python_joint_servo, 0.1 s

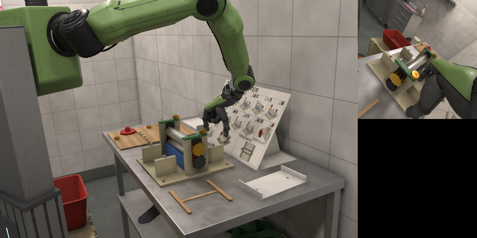R joints -55 118 92 41 51, 406 -375 171, 4 2 -100, 20 98 3, 47, tips 15 4 124, 14 88 125, 7 44 74, -10 40 66. Torso joints 839. Base. Camera -515 -911 533, 77 58 -28, 58 -81 -6
arm.servo_j([-0.955, 2.062, 1.612, 0.715, 0.889])
arm.gripper.move(0.047)
arm.move_thumb(0.015, 0.004, 0.124)
arm.move_index(0.014, 0.088, 0.125)
arm.move_middle(0.007, 0.044, 0.074)
arm.move_ring(-0.010, 0.040, 0.066)
torso.move(0.839)
base.move(0.000, 0.000, 0.000)

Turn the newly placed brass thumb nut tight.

arm.servo_j([-0.945, 2.095, 1.679, 0.637, 0.907])
arm.gripper.move(0.043)
arm.move_thumb(0.014, 0.005, 0.124)
arm.move_index(0.015, 0.082, 0.126)
arm.move_ring(-0.010, 0.041, 0.066)
base.move(0.000, 0.000, -0.001)
